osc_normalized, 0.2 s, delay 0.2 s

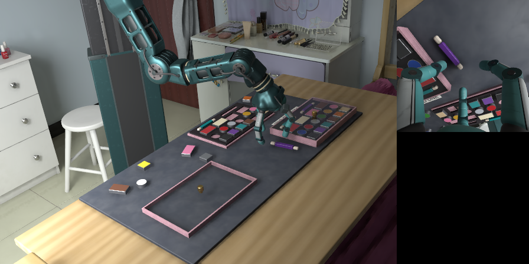R 346 383 50, 0 0 -100, -37 -93 0, 74, tips 0 -45 152, 39 23 152, -39 23 153. Base. Camera 1492 -46 730, -87 16 -47, 23 97 -10

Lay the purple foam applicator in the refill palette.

[0.083, 0.122, -0.022, 0.000, 0.000, 0.000, 0.40, 0.000, 0.049, -0.045, -0.043, -0.023, -0.036, 0.038, -0.021, -0.033, 0.000, 0.000, 0.000]
